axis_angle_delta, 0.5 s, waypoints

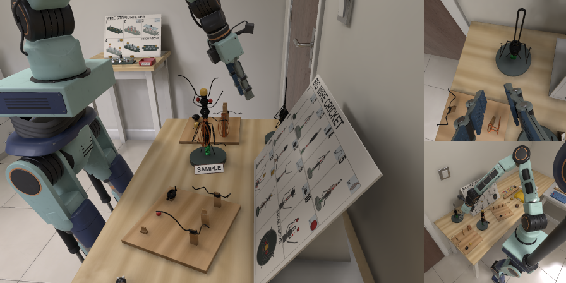R 515 150 174, 36 18 -91, 46 -89 0, 35. Base. Camera 532 -727 489, -12 86 -49, 99 12 -5

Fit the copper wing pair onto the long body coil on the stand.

position: -2.1 -0.4 -0.3; rotation: -0.01 0.03 1.00 21.4
base: 0.0 0.0 0.0
